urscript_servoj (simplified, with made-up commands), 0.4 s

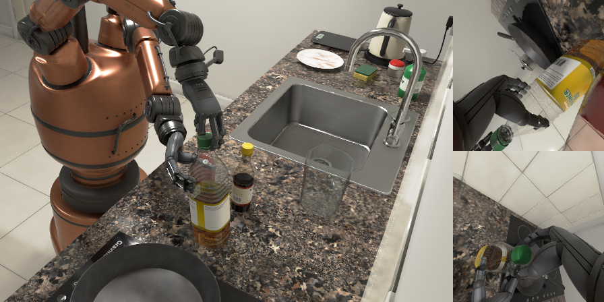R joints 5 42 -5 57 -38 46 36, 662 -359 277, 0 -1 -100, 85 -52 1, 54, tips 11 5 104, 20 71 105, 6 72 106, -9 34 53. L joints -44 97 -17 29 16 -11 -101, 652 -361 168, 98 -5 -17, 6 99 9, 66, tips 12 0 105, 17 -79 106, 2 -78 106, -11 -76 103. Torso joints 216. Camera 1020 -1023 780, -35 74 -58, 88 47 7
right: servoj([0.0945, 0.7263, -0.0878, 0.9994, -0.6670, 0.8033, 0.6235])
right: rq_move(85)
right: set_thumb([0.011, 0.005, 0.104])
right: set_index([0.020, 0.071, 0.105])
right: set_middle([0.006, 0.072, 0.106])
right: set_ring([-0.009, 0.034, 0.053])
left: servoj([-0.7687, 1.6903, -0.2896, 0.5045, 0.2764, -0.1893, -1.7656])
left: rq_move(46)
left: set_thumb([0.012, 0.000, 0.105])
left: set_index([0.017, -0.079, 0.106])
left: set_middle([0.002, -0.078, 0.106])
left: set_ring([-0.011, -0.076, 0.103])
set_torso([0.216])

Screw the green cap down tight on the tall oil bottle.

right: servoj([0.3259, 0.7244, 0.2168, 0.9579, -0.4897, 0.7786, -0.0185])
right: rq_move(94)
right: set_thumb([0.012, 0.008, 0.105])
right: set_middle([0.006, 0.071, 0.106])
right: set_ring([-0.009, 0.034, 0.055])
left: servoj([-0.7702, 1.6869, -0.2912, 0.5116, 0.2779, -0.1907, -1.7658])
left: rq_move(95)
left: set_thumb([0.014, -0.026, 0.104])
left: set_index([0.017, -0.064, 0.106])
left: set_middle([0.003, -0.070, 0.106])
left: set_ring([-0.011, -0.072, 0.103])
